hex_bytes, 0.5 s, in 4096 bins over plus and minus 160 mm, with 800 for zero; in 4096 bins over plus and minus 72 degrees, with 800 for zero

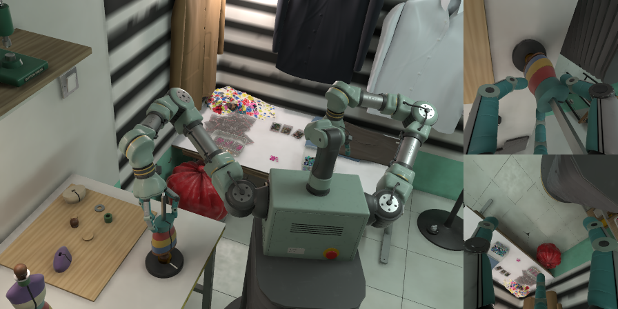R 426 1021 1357, 0 100 0, -100 0 3, 142, tips 0 -82 147, 71 41 147, -71 41 147. L -133 1009 957, 27 94 -23, 91 -17 37, 65, tips 0 44 147, 28 -17 145, -38 -23 147. Base. Camera 1191, 5 62 79, 100 -8 0

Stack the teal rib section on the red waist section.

8008008008008008000008008008008008008008008008008577C87D48008008006788008A58058CB79080D77279F802800800800
